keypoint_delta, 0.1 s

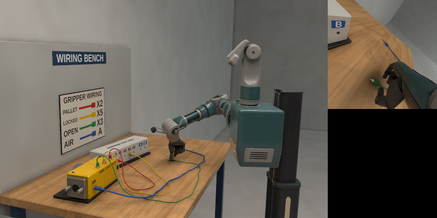R 61 556 1721, 0 100 0, 36 0 93, 15, tips 17 26 106, 17 68 108, 7 44 74, -10 40 66, -22 40 59. Base. Camera 575, 0 16 99, 100 -1 0

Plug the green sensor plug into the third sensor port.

R499502500502499504498499496t501500500m500500500r500500500l501500500 B500500500
